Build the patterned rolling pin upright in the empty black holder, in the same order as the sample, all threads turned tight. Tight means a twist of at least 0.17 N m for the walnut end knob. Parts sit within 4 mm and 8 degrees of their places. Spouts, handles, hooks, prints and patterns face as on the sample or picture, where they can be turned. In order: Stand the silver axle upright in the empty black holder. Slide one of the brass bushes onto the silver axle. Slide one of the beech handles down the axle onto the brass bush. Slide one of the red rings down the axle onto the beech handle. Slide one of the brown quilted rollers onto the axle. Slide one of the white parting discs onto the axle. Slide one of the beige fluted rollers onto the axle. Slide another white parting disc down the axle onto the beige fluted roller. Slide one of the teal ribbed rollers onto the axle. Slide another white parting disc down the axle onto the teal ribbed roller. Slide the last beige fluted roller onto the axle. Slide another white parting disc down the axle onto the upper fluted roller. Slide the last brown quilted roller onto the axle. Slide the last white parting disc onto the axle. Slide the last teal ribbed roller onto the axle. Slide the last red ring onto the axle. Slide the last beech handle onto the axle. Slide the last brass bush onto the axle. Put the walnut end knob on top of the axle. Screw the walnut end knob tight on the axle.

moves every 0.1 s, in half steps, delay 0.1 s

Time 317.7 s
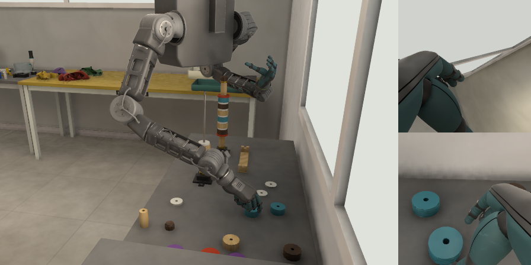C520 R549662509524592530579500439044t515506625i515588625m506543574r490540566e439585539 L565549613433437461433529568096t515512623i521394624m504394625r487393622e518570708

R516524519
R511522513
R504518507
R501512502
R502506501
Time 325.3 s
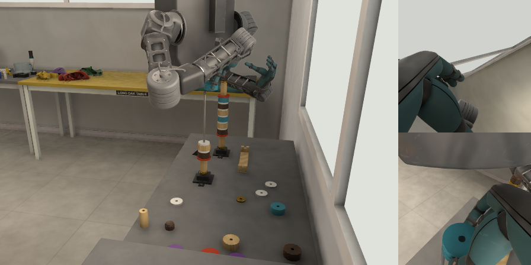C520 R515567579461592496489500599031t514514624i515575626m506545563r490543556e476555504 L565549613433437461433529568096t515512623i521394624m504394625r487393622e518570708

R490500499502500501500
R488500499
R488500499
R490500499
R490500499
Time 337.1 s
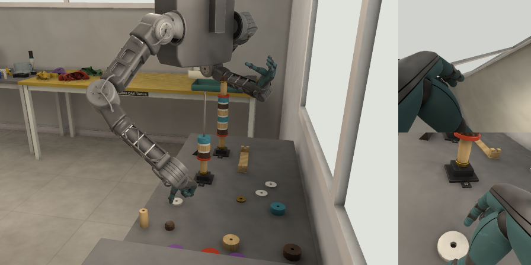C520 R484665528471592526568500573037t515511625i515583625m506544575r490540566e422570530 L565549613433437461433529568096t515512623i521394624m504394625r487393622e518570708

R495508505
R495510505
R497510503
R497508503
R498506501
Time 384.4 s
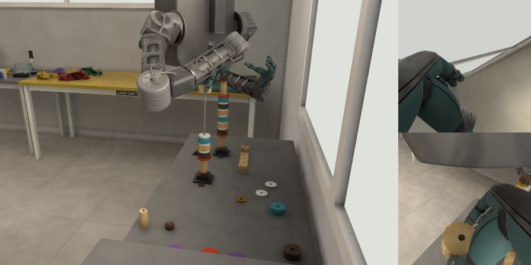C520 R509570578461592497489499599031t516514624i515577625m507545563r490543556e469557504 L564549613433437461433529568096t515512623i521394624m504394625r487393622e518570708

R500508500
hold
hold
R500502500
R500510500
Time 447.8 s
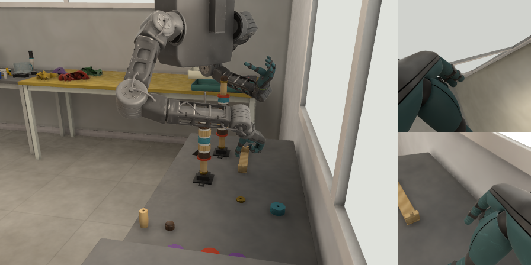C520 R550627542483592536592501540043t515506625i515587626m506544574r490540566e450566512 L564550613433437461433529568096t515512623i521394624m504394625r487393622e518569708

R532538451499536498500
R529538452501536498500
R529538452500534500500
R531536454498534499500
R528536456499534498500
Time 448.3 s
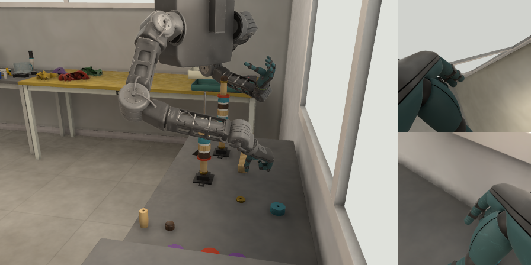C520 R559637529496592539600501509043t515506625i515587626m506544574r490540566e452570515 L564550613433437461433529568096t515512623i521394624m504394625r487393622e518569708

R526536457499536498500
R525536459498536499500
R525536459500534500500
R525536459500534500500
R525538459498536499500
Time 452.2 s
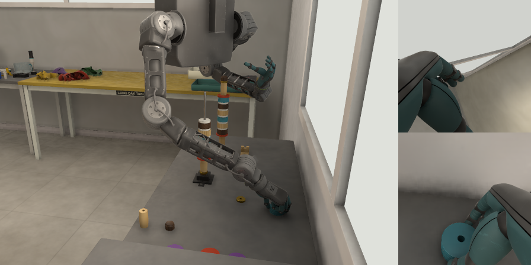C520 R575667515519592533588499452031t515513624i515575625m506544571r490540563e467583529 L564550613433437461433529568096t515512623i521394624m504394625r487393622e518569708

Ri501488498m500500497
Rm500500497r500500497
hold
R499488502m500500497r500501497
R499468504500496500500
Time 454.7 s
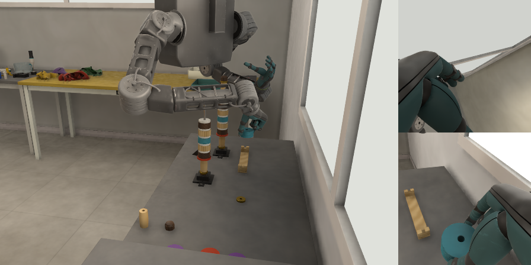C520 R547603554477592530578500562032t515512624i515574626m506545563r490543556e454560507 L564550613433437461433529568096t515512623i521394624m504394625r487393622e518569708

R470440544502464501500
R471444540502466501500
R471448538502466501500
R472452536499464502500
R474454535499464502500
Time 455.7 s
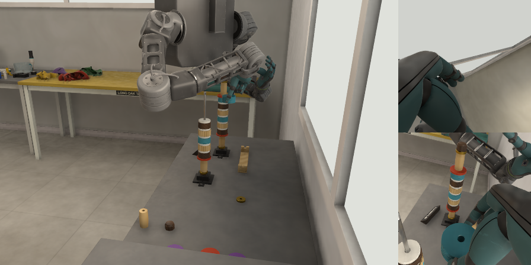C520 R531576573462592509523500597032t515512624i515574626m506545563r490543556e473557504 L564550613433437461433529568096t515512623i521394624m504394625r487393622e518569708

R466464526500466500500
R460466525500466500500
R459472520499472502500
R460484512499482502500
R470492504500490500500
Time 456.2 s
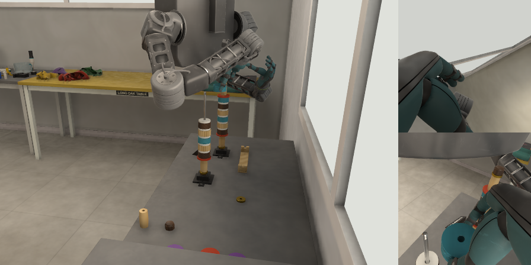C520 R522567579461592497495501600032t515512624i515574626m506545563r490543556e479556505 L564550613433437461433529568096t515512623i521394624m504394625r487393622e518569708

hold
hold
hold
R498500499501500502500
R492500500
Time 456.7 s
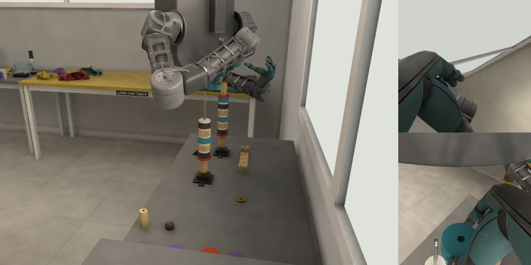C520 R519567579461592496492500600032t515512624i515574626m506545563r490543556e479556505 L564550613433437461433529568096t515512623i521394624m504394625r487393622e518569708

R490500499
R488498499t500513499
R487498501
R487500501502500501500
R490502499
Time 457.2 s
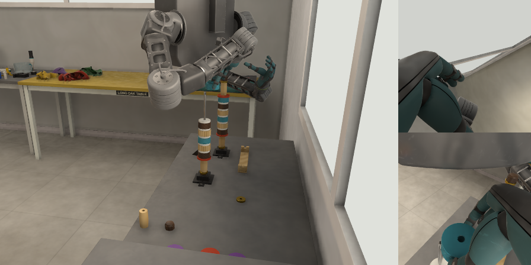C520 R516567579460592497492500600032t515513625i515574626m506545563r490543556e476556504 L564550613433437461433529568096t515512623i521394624m504394625r487393622e518569708

R490500499
R490500499
R488500499
R488500499
R490500499501500502500
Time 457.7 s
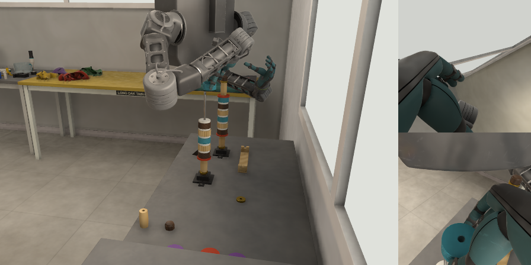C520 R513567579460592498492499600032t514513625i515574626m506545563r490543556e473556504 L564550613433437461433529568096t515512623i521394624m504394625r487393622e518569708

R489502501
R489502501
R490504499
R492504498
R494506498502502501500
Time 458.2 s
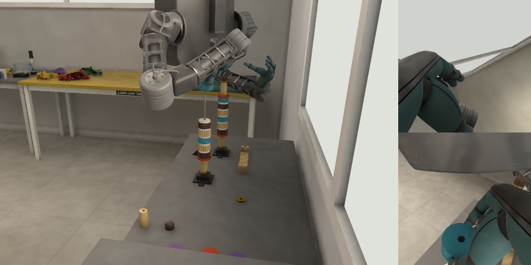C520 R510567579459591498492498600032t514513625i515574626m506545563r490543556e470556504 L564550613433437461433529568096t515512623i521394624m504394625r487393622e518569708

R498506501
R500506500500500500500
R500504500
R500504500
R500504500
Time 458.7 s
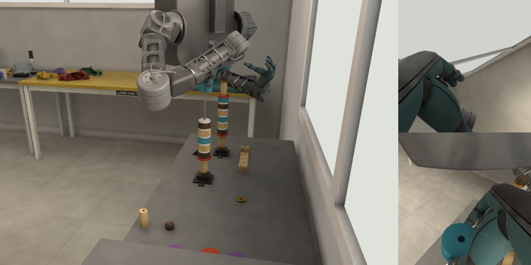C520 R509569579459591499492498600032t514513625i515574626m506545563r490543556e469556504 L564550613433437461433529568096t515512623i521394624m504394625r487393622e518569708

R500504500
hold
R500504500
R500504500
R500506500
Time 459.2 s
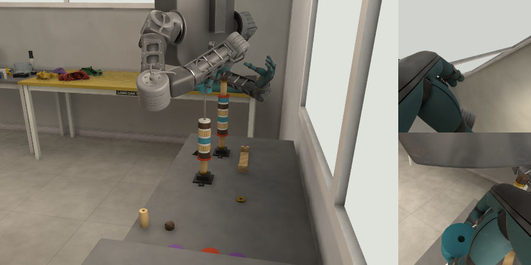C520 R509570579459591499492498600032t514513625i515574626m506545563r490543556e468557504 L564550613433437461433529568096t515512623i521394624m504394625r487393622e518569708

R500506500
R500506500
hold
hold
hold
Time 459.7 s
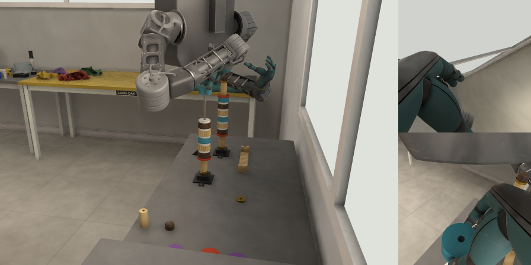C520 R509571579459591499492498600032t514513625i515574626m506545563r490543556e468557504 L564550613433437461433529568096t515512623i521394624m504394625r487393622e518569708

R500510500
R500522500
R500534500
R500546500
R500562500
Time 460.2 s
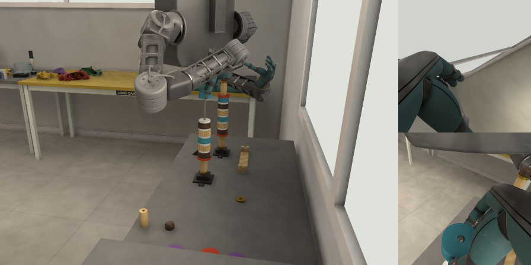C520 R509579579459591499492498600032t514513625i515574626m506545563r490543556e465559505 L564550613433437461433529568096t515512623i521394624m504394625r487393622e518569708

R500572500
R500568500499500498500e480510507
R498558499
R500546500
R500534500
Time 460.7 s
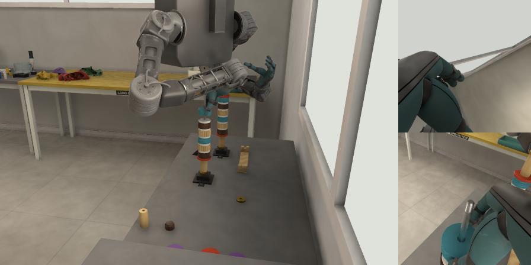C520 R509595579460591498492498600032t514513625i515574626m506545563r490543556e460563508 L564550613433437461433529568096t515512623i521394624m504394625r487393622e518569708

R500522500
R500512500
hold
Rt502512499
R500500500
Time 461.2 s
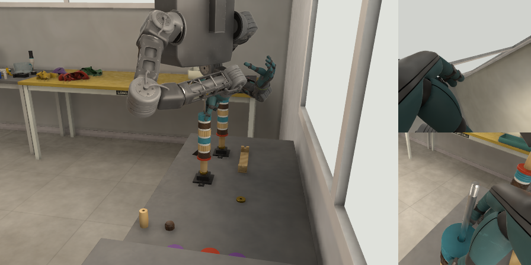C520 R509599579460592498492498600032t514513625i515574626m506545563r490543556e459563509 L564550613433437461433529568096t515512623i521394624m504394625r487393622e518569708

hold
Rt501510499i501491498
Rt500503500i500497500
Rt500499500i500501500
Rt499497500i500503500
Rt499495500i500505500
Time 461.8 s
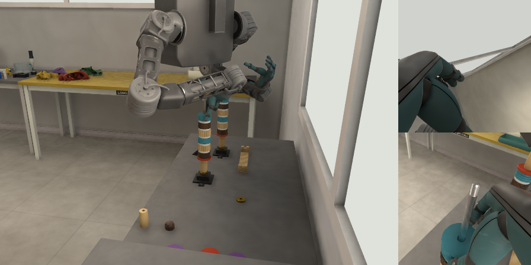C520 R509599579460592498492498600034t515511625i515576626m506545563r490543556e459563509 L564550613433437461433529568096t515512623i521394624m504394625r487393622e518569708

Rt500487500i500520500m500499505r500499504
Rt501478498i501528498m500498507r500498506
Rm500499509r500497507
Rt500489498m500500506r500499505
Ri500503499m500501504r500500504
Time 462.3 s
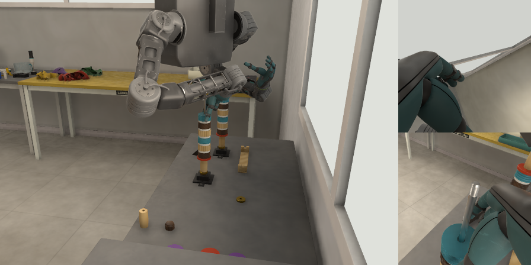C520 R509599579460592498492498600069t515490623i515604624m506543571r490540563e459563509 L564550613433437461433529568096t515512623i521394624m504394625r487393622e518569708

hold
hold
Rm500500501
Rt500502501i500498501
R515498500500502500500t500517502i500483502
R535494501500504500500t500513503i500486503m500500499
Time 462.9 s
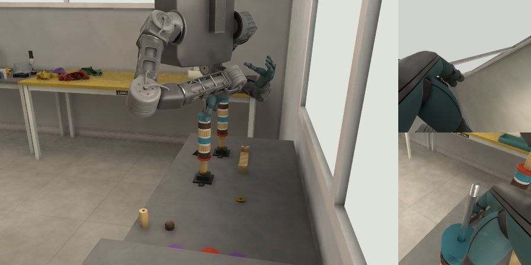C520 R510599579460592499493498600065t515492624i515601625m506544574r490540566e460564509 L564550613433437461433529568096t515512623i521394624m504394625r487393622e518569708

R551496495500514500500t500507500i500493500m499500500
R557504486500526500500t500501499i500497499m500500501
R549510480500534500500i500498499m500500501
R537514479500536500500t500504500i500497500
R527516478500536500500t500507501i500492501m500500499
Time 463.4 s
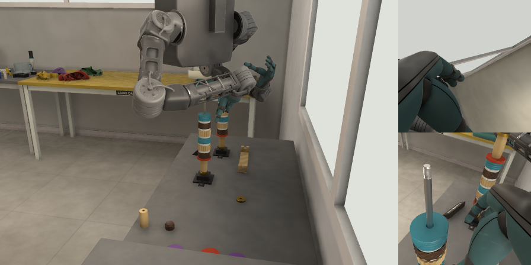C520 R523600575460591508516498599050t515501624i515590625m506544575r490540566e462564509 L564550613433437461433529568096t515512623i521394624m504394625r487393622e518569708

R519518476501536498500t501516500i501483500m500500497r500500498
R515520475499536498500t500503500i500496500m500500499r500500501
R513522474498536499500t500497499i499506499m500500501r500500501
R511522474500536500500i499511500
R509522473500536500500
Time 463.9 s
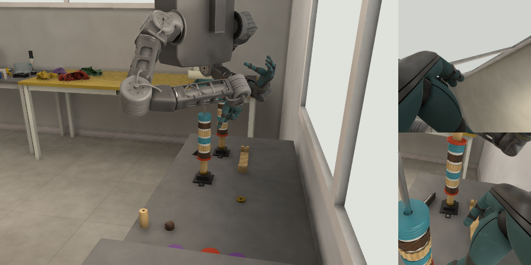C520 R528605569466592520548499588044t515506624i515587625m506544574r490540566e451562509 L564550613433437461433529568096t515512623i521394624m504394625r487393622e518569708

R509524473500536500500
R509526473500536500500
R507524473501536498500
R506524470499534498500
R508528469498534499500
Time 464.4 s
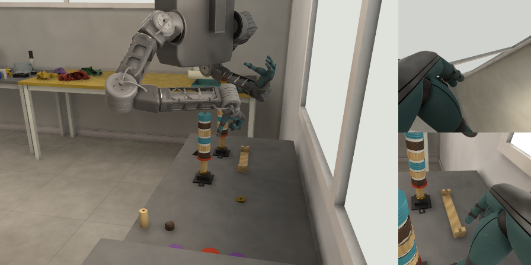C520 R530612562475592530574498567046t515505624i515589625m506544574r490540566e440560510 L564550613433437461433529568096t515512623i521394624m504394625r487393622e518569708

R510528470500536500500
R509528467500536500500
R507530465500536500500
R510532463500536500500
R510532461500536500500
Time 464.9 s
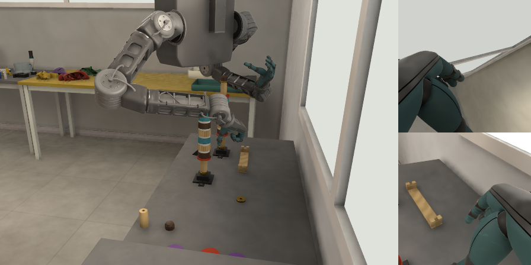C520 R533620553486592537592499539046t515505624i515589625m506544574r490540566e432558512 L564550613433437461433529568096t515512623i521394624m504394625r487393622e518569708

R509532459498536499500e481490501
R508532455498536499500
R507532452500536500500
R503534449500536500500
R500534446498536499500
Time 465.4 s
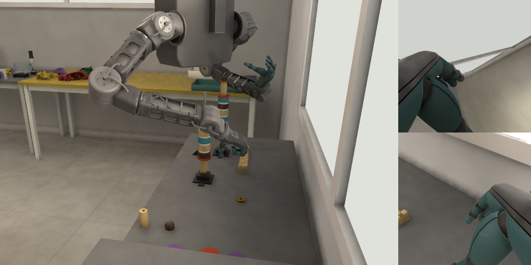C520 R535629541498592540600499506046t515505624i515589625m506544574r490540566e427556513 L564549613433437461433529568096t515512623i521394624m504394625r487393622e518570708

R497532441498536499500
R494530438500534500500
R490530435500534500500
R486530434500536500500
R483528431499536502500
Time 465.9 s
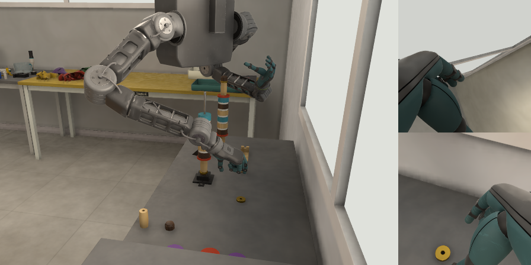C520 R534637524511592538596499473046t515505624i515589625m506544574r490540566e423555515 L564550613433437461433529568096t515512623i521394624m504394625r487393622e518570708

R480526428498536501500
R476526425498536499500
R473526424500536500500
R471524424500536500500
R469522421500536500500
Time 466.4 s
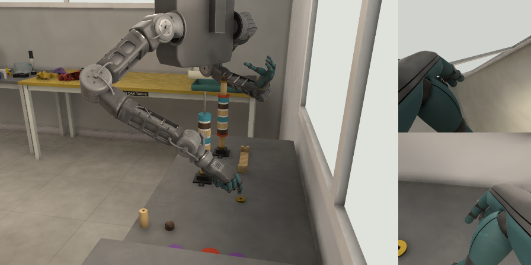C520 R527643503523592532582499443046t515505624i515589625m506544574r490540566e419556519 L564550613433437461433529568096t515512623i521394624m504394625r487393622e518570708

R467522421499536502500
R465522420498536501500
R463524420498536499500
R461524419500536500500
R460522419499536502500
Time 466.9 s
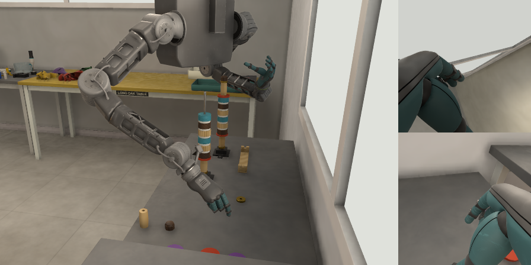C520 R518649482532592523559500419046t515505624i515589625m506544574r490540566e418561524 L564550613433437461433529568096t515512623i521394624m504394625r487393622e518570708

R460524417499536502500
R458526416500536500500
R460530419498536499500
R460534419498536501500
R467534437499528502500
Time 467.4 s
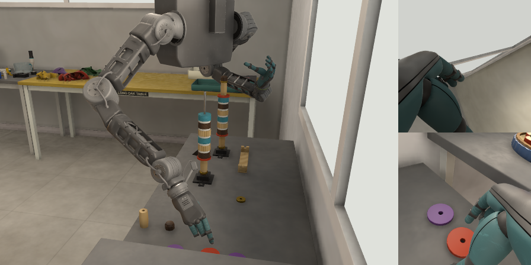C520 R507657459537592511529500404046t515505624i515589625m506544574r490540566e422569530 L564550613433437461433529568096t515512623i521394624m504394625r487393622e518570708

R483526464499516502500
R493516486
R499508498
hold
hold
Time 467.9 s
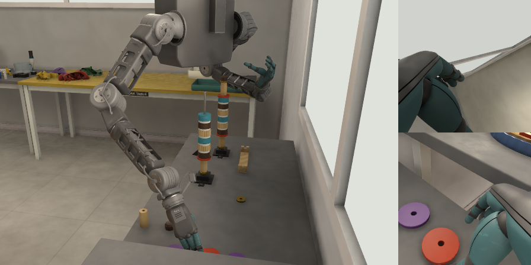C520 R504661454537592508522500402046t515505624i515589625m506544574r490540566e425572530 L564550613433437461433529568096t515512623i521394624m504394625r487393622e518570708

R502500501
R506502502
R508504500
R510506501
R510506503
R510506503
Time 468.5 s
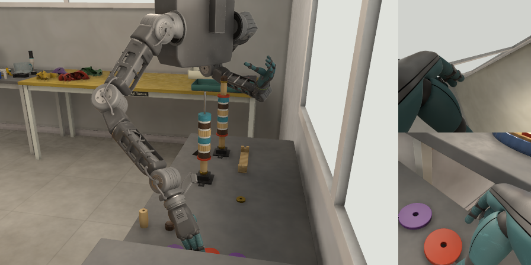C520 R506662454537592508522500402046t515505624i515589625m506544574r490540566e427574531 L564550613433437461433529568096t515512623i521394624m504394625r487393622e518570708

R510506501501500498500
R510506501
R510506503
R510508503
R508508502
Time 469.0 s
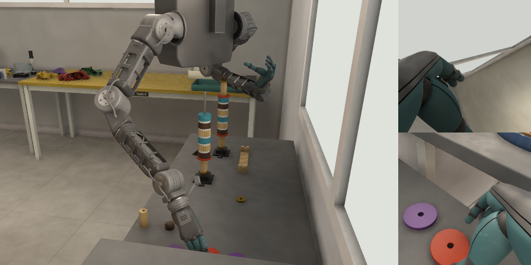C520 R509663455538592508522500403046t515505624i515589625m506544574r490540566e430575531 L564550613433437461433529568096t515512623i521394624m504394625r487393622e518570708

R508506500
R508506500
R510508503
R508510502
R506510502
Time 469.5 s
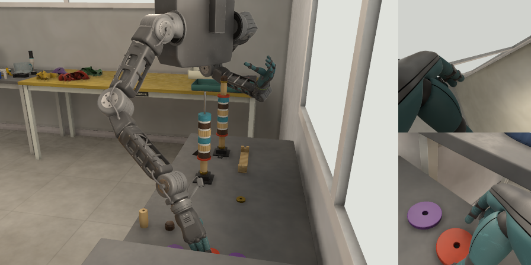C520 R511666455538592508522500403046t515505624i515589625m506544574r490540566e432577531 L564550613433437461433529568096t515512623i521394624m504394625r487393622e518570708

R504508499
R502508501
R502506501
R502506501
R502504501
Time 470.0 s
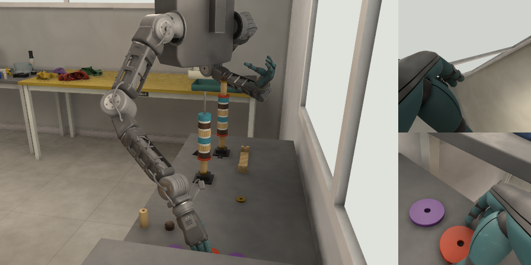C520 R512668455538592508522500402046t515505624i515589625m506544574r490540566e434578531 L564550613433437461433529568096t515512623i521394624m504394625r487393622e518570708

R500504500
hold
R500500500
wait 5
Rt500506501i500497500
Rt500507500i500496500
R500502500i500496500
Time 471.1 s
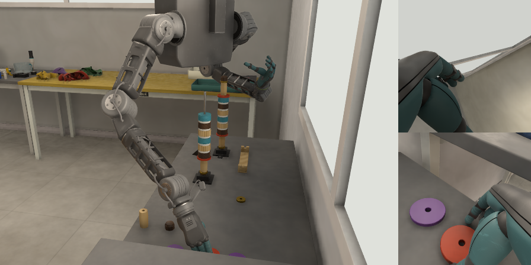C520 R512668455538592508522500402044t515506624i515587626m506544574r490540566e434578531 L564550613433437461433529568096t515512623i521394624m504394625r487393622e518570708

Ri500496500
Rt499504500i500495500
Rt499504500
Ri500495500
Rt499504500i500500499
Rt500503500i500496500m500500499r500500499
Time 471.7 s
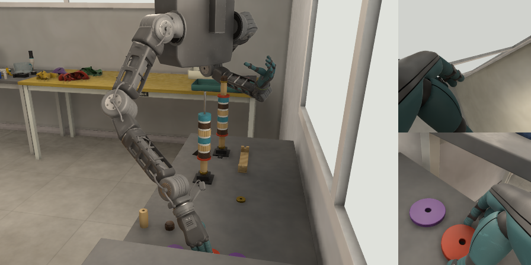C520 R512668455538592508522499402037t515511624i515582626m506544574r490540566e434578531 L564550613433437461433529568096t515512623i521394624m504394625r487393622e518570708

Rt500505500i500495500m500500497r500500497
Rt499505500i500493500
Rt499506500m500500497r500500497
Rm500500497r500500497
Rm500500497
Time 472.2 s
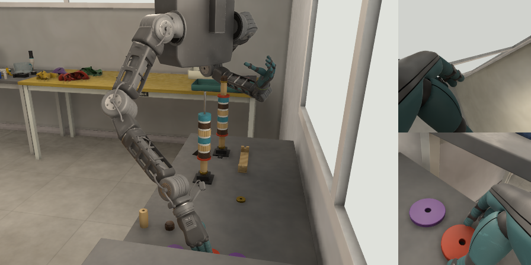C520 R512668455538592508522500402036t516512624i515581625m506544571r490540563e434578531 L564550613433437461433529568096t515512623i521394624m504394625r487393622e518570708

hold
Rm500500497r500501498
hold
hold
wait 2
R501480504500498500500
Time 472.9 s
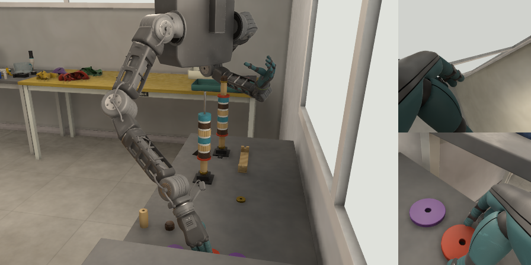C520 R512668455538592508522500402036t515512624i515581625m506544566r490541559e434578531 L564550613433437461433529568096t515512623i521394624m504394625r487393622e518570708

R504456507500494500500
R513428514500486500500 L498500499
R524412525500476500500
R531412537501468498500
R534424544502464499500
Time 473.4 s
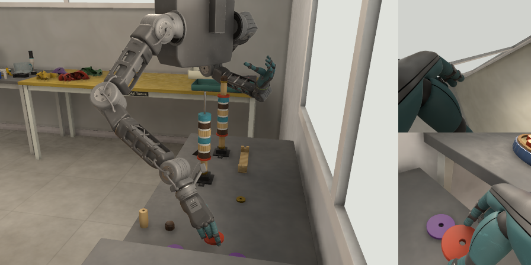C520 R517650461536592514538499407035t515512624i515581625m506544566r490541559e424568526 L564550613433437461433529568096t515512623i521394624m504394625r487393622e518570708

R536432545502462501500
R536434545500462500500
R531438546501462498500
R529440547502462499500
R524442544502462501500
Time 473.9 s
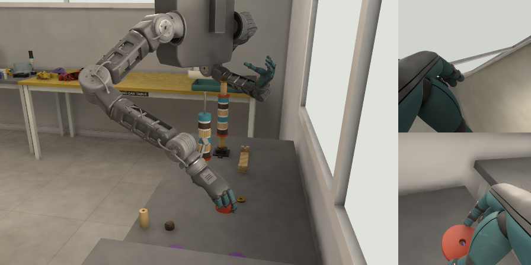C520 R525633474529592526567500426035t515512624i515581625m506544566r490541559e420554516 L564550613433437461433529568096t515512623i521394624m504394625r487393622e518570708

R520448543500462500500
R514454541501464498500
R510460542502464499500
R508462539500462500500
R507462537500462500500t502506500
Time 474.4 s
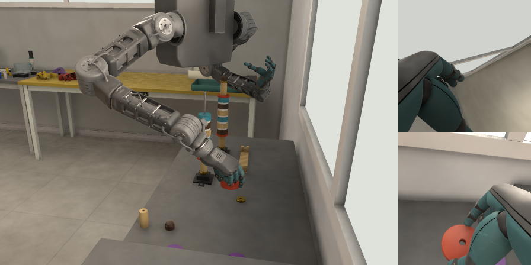C520 R528621485518592534588500453035t515512624i515581625m506544566r490541559e420547513 L564550613433437461433529568096t515512623i521394624m504394625r487393622e518570708

R507462537500464500500
R504462538502464499500
R504468532502470499500
R504476524500480500500t499506499
R503486513500490500500
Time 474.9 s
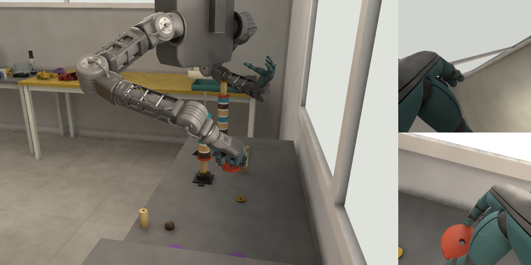C520 R529612494508592538598500480035t516512625i515581625m506544566r490541559e421547512 L564550613433437461433529568096t515512623i521394624m504394625r487393622e518570708

hold
hold
hold
L502500501 B499502496
B495508485
B489516468
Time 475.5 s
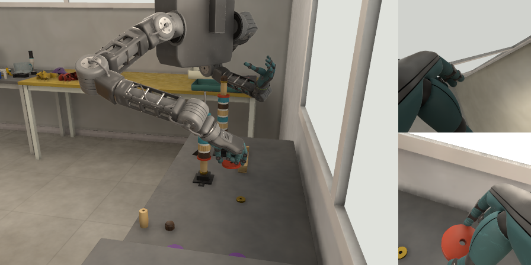C520 R528611495508592538598500480035t515512624i515581625m506544566r490541559e420547515 L564550613433437462434529569096t515512623i521394624m504394625r487393622e520570709

L499500504 B482523453
B477529441
B473532434
B471531431
B470528434
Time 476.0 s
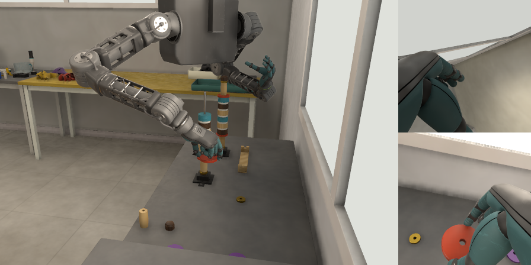C520 R506611510516592536592500461035t515512624i515581625m506544566r490541559e401546554 L564549618426437476449529581096t515512623i521394624m504394625r487393622e541570722

R501500498 B472524441
B477518451
B483512465
B491506482
hold
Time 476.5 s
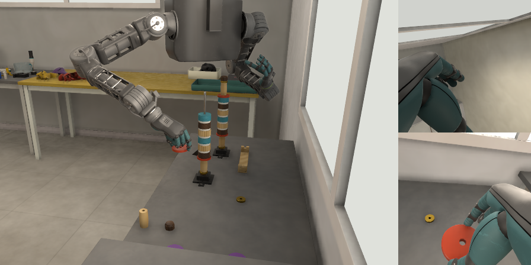C520 R484611529522592533583500445035t515512624i515581625m506544566r490541559e391547586 L561550624423437490464529589096t515512623i521394624m504394625r487393622e556570730

hold
hold
hold
hold
hold
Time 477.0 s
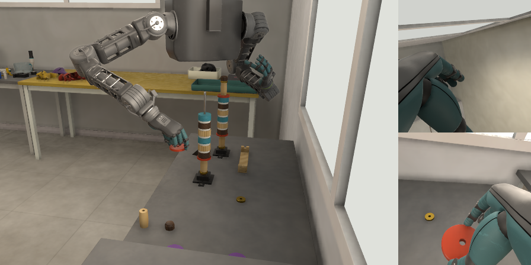C520 R484611528522592533583500445035t515512624i515581625m506544566r490541559e391547586 L561549624423437490464529589096t515512623i521394624m504394625r487393622e555570730

R502498501
R511484511500492500500
R523468523500484500500
R539448531500476500500
R551434541500470500500
